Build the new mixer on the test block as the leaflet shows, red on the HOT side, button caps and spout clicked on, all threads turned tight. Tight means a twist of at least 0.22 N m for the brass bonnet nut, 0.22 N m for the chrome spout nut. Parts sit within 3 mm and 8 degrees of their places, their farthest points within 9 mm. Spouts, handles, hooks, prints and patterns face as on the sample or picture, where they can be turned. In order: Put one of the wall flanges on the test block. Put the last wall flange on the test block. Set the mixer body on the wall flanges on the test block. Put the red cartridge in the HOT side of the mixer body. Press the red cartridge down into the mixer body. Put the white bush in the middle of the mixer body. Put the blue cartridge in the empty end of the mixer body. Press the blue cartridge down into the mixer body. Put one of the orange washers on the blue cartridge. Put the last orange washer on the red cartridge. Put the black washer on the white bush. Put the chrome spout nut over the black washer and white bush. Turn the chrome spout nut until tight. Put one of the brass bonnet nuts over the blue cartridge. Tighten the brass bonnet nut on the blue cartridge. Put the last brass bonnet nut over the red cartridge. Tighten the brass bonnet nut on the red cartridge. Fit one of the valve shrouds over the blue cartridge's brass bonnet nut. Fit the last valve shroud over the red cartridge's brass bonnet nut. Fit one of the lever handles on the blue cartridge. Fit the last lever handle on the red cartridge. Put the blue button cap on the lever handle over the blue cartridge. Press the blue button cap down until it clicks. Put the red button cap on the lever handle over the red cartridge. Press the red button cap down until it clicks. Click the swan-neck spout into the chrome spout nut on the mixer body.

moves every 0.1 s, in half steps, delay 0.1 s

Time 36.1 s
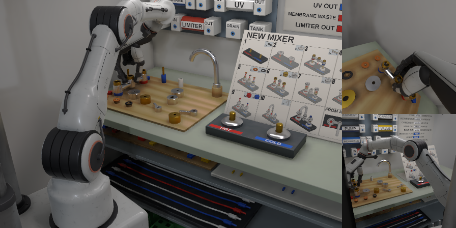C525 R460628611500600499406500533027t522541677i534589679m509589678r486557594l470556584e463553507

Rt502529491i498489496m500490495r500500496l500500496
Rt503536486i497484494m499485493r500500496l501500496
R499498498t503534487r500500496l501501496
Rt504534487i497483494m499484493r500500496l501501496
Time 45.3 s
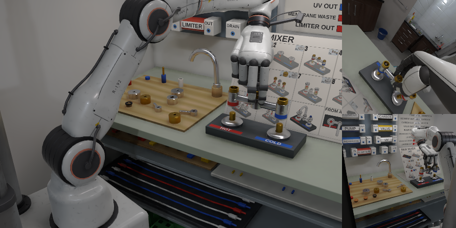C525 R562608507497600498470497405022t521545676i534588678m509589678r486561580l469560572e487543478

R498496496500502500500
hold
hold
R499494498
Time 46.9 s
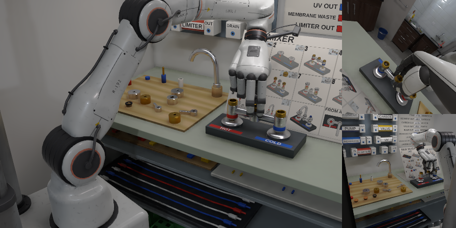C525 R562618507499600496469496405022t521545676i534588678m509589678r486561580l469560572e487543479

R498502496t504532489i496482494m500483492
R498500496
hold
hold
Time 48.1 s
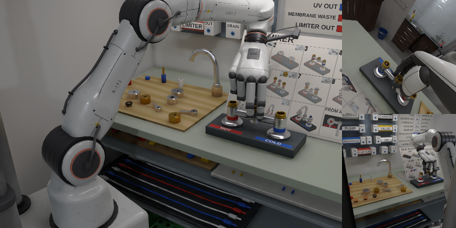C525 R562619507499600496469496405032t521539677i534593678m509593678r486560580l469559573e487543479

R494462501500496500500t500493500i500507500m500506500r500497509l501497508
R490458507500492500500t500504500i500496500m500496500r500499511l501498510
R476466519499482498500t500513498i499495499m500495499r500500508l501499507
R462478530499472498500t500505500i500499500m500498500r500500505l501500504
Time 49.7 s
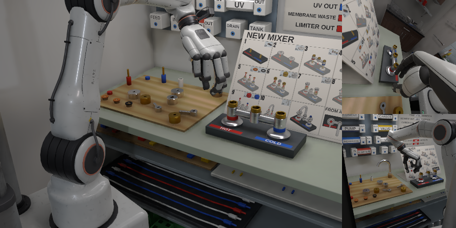C525 R529610536503600496556495417031t521540677i534593678m509593677r486557594l470555584e458529472

R456498538503464501500
R454498538502464499500
R455498540500464500500
R455498540501464502500
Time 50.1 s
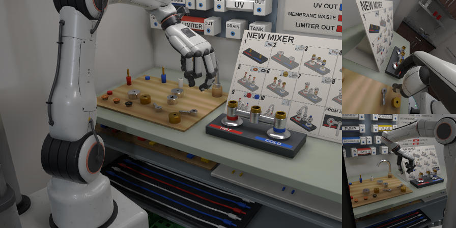C525 R520610545504600497577495436031t521540677i534593678m509593677r486557594l470555584e453527470

R457498539503464501500
R457498539503464501500
R457498539503464501500
R458498541503464501500
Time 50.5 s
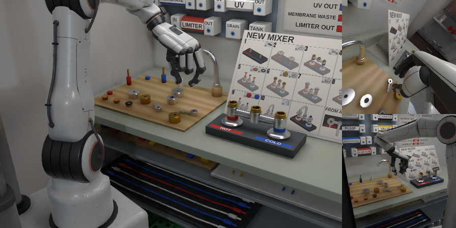C525 R510610554504600498591496459031t521540677i534593678m509593677r486557594l470555584e449526467

R460496540500462500500
R460496540500464500500
R459498543503464501500
R461498542503464501500
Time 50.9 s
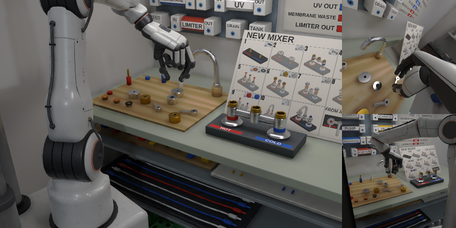C525 R501610564504600498599495487031t521540677i534593678m509593677r486557594l470555584e447525465

R462498541503464501500
R461498542503464501500
R461498542503464501500
R463496543503462501500
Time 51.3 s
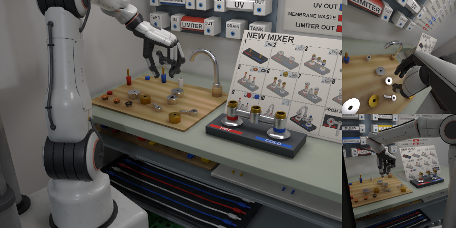C525 R492610574505600499599495514031t521540677i534593678m509593677r486557594l470555584e445525464

R463496543503462501500
R463496543503464501500
R464498545503464501500
R465498547503464501500
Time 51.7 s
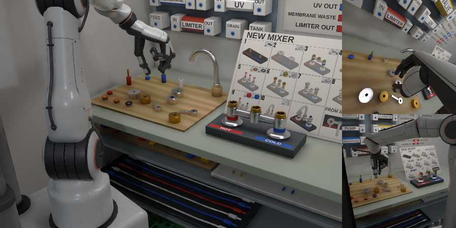C525 R484610585504600500591496542031t521540677i534593678m509593677r486557594l470555584e445525465

R467496546503464501500
R465496547503464501500
R466498548501464502500
R468498547501464502500
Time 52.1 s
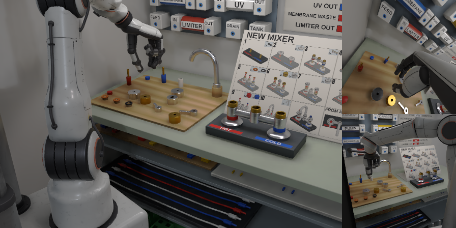C525 R476610596504600501576496565031t521540677i534593678m509593677r486557594l470555584e445526468

R468500547504464503500
R468500547504464503500
R468502547503464501500
R468504547503464501500
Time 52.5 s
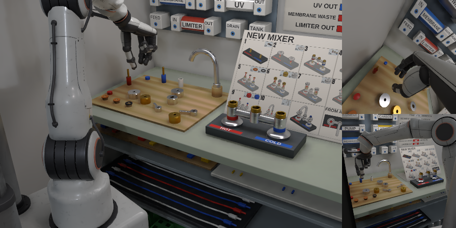C525 R468611607503600502555497584031t521540677i534593678m509593677r486557594l470555584e445528473

R468506547504464503500
R470510547504464503500
R471516546503464501500
R473522545503466501500
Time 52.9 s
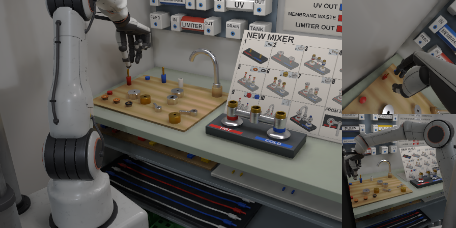C525 R460613617502600502529497596031t521540677i534593678m509593677r486557594l470555584e446531481

R478528536502474504500
R487530522502484504500
R494524510504492503500
R499514503
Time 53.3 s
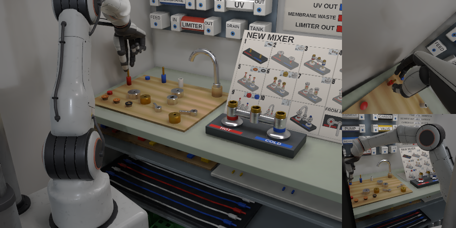C525 R456620623501600503515497599031t521540677i534593678m509593677r486557594l470555584e447534487

R501508497501500502500
R501504497
R501500497
hold
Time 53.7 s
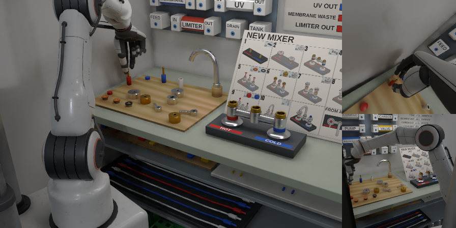C525 R456621624500600503515497599031t521540677i534593678m509593677r486557594l470555584e447534487

hold
hold
R501498497
R503496496
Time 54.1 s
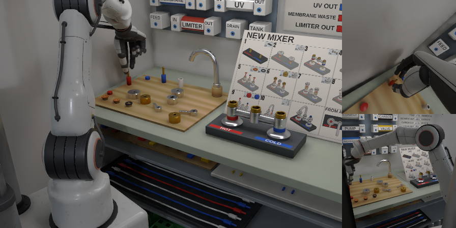C525 R456621624500600503515497599031t521540677i534593678m509593677r486557594l470555584e447534487

hold
hold
hold
R501510497
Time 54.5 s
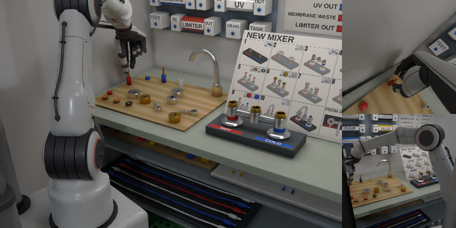C525 R457621623500600503515497599031t521540677i534593678m509593677r486557594l470555584e447534487

R501522497
R502534499502498499500
R500538500
R501532497
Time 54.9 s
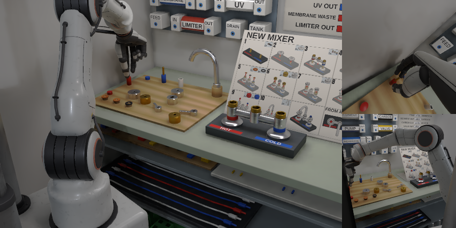C525 R457628624501600504514496599031t521540677i534593678m509593677r486557594l470555584e447535489

R501518497
R501504497
hold
R499498498
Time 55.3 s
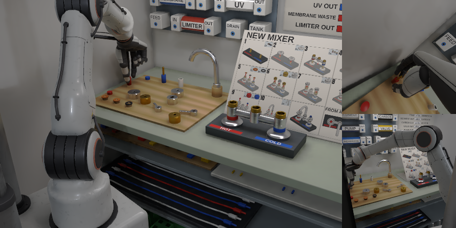C525 R457631624501600504514496599031t521540677i534593678m509593677r486557594l470555584e447536489

hold
hold
R500498496
hold
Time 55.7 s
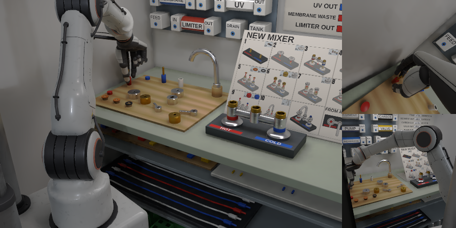C525 R457631624501600504514496599031t521540677i534593678m509593677r486557594l470555584e447536489

Rt500504500i500497500m500498500
Rt500506500i500495500m500496500
Ri500495500
Rt500505500i500495500m500496500
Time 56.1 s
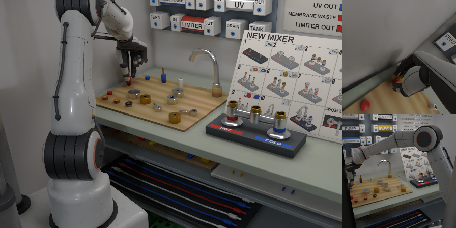C525 R457631623501600504514496599023t521545677i534589678m509589677r486557594l470555584e447536489

Rt500505500i500495500m500496501
Rt500505500i500495500m500496501
Rt500505500i500494500m500495500
Rt500500499i500499500m500494500
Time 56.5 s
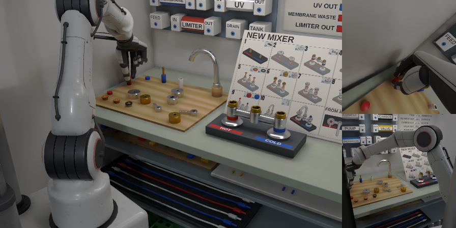C525 R457631623501600504514496599013t521550677i534584679m509584678r486557594l470555584e447536489

Rt500499500m500494500
Rt500502499i499497499m500499499
Rt501510498i499494499m500499499r500500499l500500499
Rt501515496i499493498m500498498r500500496l501500496
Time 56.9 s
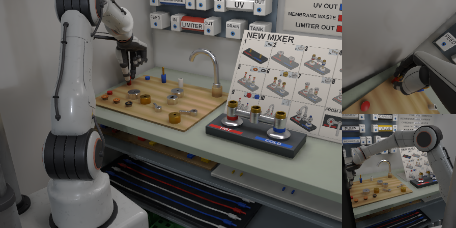C525 R457631623501600504514496599012t521549677i534583678m509582678r486557594l470556584e447536489

Rt502515496i499493498m499495498l501501496
Rt502514496i498492497m499494497r500500496l501501496
Ri498491497r500500496l501501496
Rt502514496r500501496
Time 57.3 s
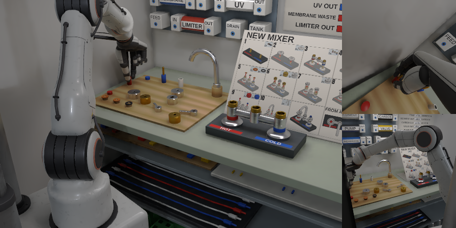C525 R457631623501600504514496599009t521551677i534583678m508581677r486557588l470557579e447536489

Rr500501496l500501497
R499496498t502515495r500501496l500501497
R499486498r500501496l500501497
R501470497t502515495i498490497r500501496l500501497
